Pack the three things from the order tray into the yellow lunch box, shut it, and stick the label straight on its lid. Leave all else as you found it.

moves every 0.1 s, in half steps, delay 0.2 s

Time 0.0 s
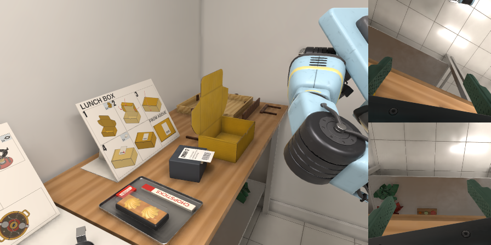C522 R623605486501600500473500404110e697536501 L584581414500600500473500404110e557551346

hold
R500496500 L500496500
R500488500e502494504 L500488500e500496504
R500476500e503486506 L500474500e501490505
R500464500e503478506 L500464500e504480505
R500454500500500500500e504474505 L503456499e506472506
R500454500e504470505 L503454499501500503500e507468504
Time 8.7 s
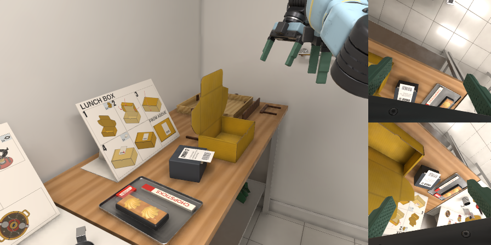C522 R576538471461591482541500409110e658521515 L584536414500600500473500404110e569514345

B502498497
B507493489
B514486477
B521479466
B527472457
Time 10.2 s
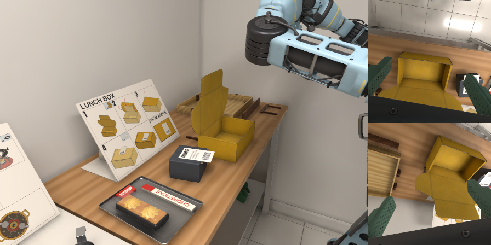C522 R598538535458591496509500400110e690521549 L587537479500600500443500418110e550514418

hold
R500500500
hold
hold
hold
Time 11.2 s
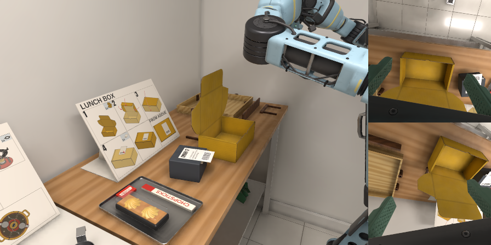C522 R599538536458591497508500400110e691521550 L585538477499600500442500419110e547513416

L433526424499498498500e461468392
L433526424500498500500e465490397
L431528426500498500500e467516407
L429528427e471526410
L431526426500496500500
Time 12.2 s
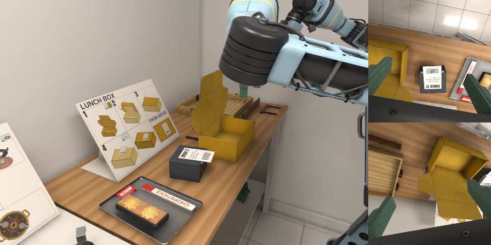C522 R599538536458591497508500400110e691521550 L548553436500600501445501416110e528514362

L431528426e513522420
L432526427498498501500e517518423
L432526427e520520430
L433528424498498501500e522522434
L431528426500496500500e522522441
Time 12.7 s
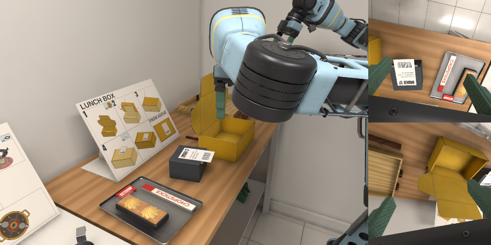C522 R599538536458591497508500400110e691521550 L530559417500600501447501415110e531521339

L431530426e521520448
L434526426e524512452
L432524427499498503500
L432528427
L437528431500498500500
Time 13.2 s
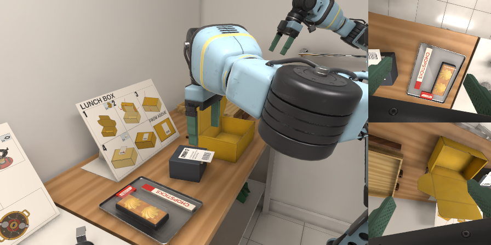C522 R599538536458591497508500400110e691521550 L510568395501600500449501414110e537527323

L460516457500498500500
L488504484
hold
hold
hold
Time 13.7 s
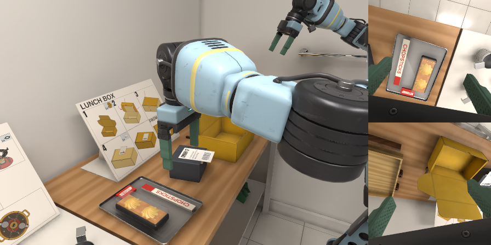C522 R599538536458591497508500400110e691521550 L497573381500600501450501413110e541529318

hold
L467524519502502503493
L434548535504504507486
L422558541504504509500
L422556541504504509493
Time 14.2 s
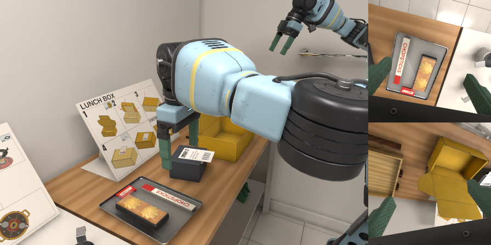C522 R599538536458591497508500400110e691521550 L495574382499600501449501414105e540529319

L423556540506504510500e474512555
L424556537506504510495
L430558535505504508500
L443564529504502507500
L464572518502502506500
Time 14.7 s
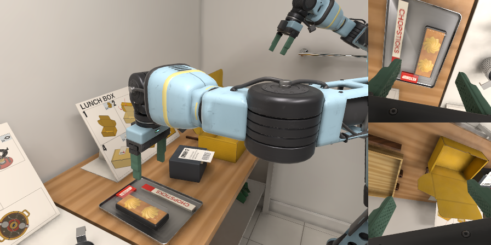C522 R599538536458591497508500400110e691521550 L476588392493600505446500416084e532533334

L485574507
L497546499
L499514498
L500500500
hold
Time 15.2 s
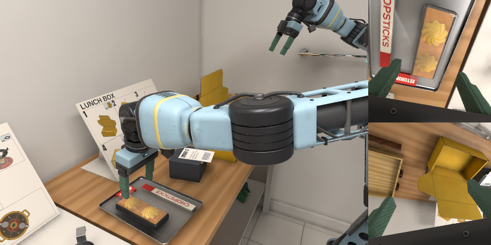C522 R599538536458591497508500400110e691521550 L466607397489599507445500417084e529541343

L500504500
L495524503501502502500
L490546506500504500500
L490556506500504500500e496520527
L493552507e498518523
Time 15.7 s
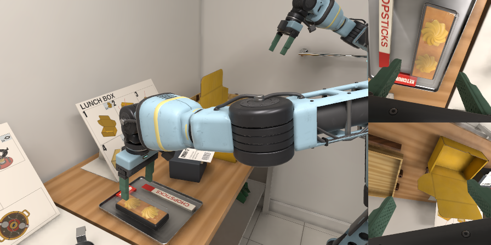C522 R599538536458591497508500400110e691521550 L465609398488599508444500417084e530542344

L497548502500502500500e499520517
L500546500
L500536500
L498516501
L500508500
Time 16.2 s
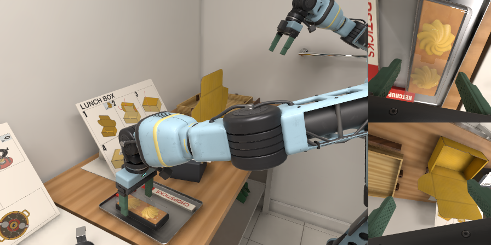C522 R599539536458591497508500400110e691522550 L464623399489599508442500418084e529548349

hold
hold
L500498500500500500460
L500498500500500500460
L500500500500500500460
